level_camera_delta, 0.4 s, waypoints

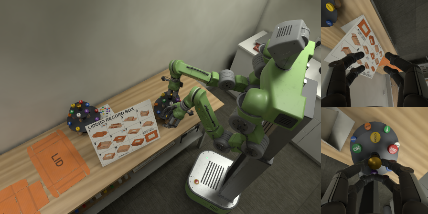R 128 1097 955, 0 100 0, 36 0 93, 21, tips 19 -17 146, 18 20 146, -18 5 141, -18 -5 141. L 73 1014 690, -56 83 -5, 8 0 -100, 46, tips 19 31 147, 18 -31 146, -18 -31 147, -18 31 146. Base. Camera 1324, 3 79 61, 100 -4 0

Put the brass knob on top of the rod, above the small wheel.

R501500500500499500507t500496500i500503500m500503500r500497500 L500500500500500500499t500499500i500500500m500500500r500500500
